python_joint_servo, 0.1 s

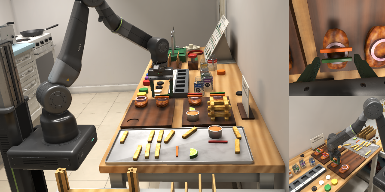R joints -42 36 89 0 55 129, 459 272 65, 0 0 -100, -100 -6 0, 74. Torso joints 441. Base. Camera 698 -1141 580, -21 92 -34, 98 19 -9
arm.servo_j([-0.733, 0.632, 1.557, 0.000, 0.954, 2.245])
arm.gripper.move(0.074)
torso.move(0.441)
base.move(0.000, 0.000, 0.000)

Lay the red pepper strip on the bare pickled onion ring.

arm.servo_j([-0.726, 0.613, 1.548, 0.000, 0.981, 2.237])
